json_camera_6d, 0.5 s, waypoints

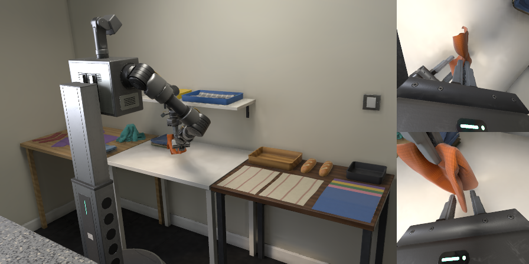R -117 109 2325, -8 40 91, 99 -10 13, 34. L -145 21 2342, 6 96 29, 57 -27 78, 4. Base. Camera 1645, -6 -96 -29
{"right": {"position": [-0.117, 0.109, 2.325], "rotation": [-0.140, -0.910, 0.390, 0.987, -0.096, 0.132], "gripper": 0.034}, "left": {"position": [-0.145, 0.021, 2.342], "rotation": [-0.820, -0.117, 0.560, 0.569, -0.269, 0.777], "gripper": 0.004}, "base": [0.000, 0.000, 0.000]}

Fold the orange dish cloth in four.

{"right": {"position": [-0.119, 0.112, 2.331], "rotation": [-0.140, -0.910, 0.390, 0.987, -0.096, 0.131], "gripper": 0.000}, "left": {"position": [-0.145, 0.021, 2.342], "rotation": [-0.820, -0.118, 0.560, 0.569, -0.269, 0.777], "gripper": 0.006}, "base": [0.000, 0.000, 0.000]}
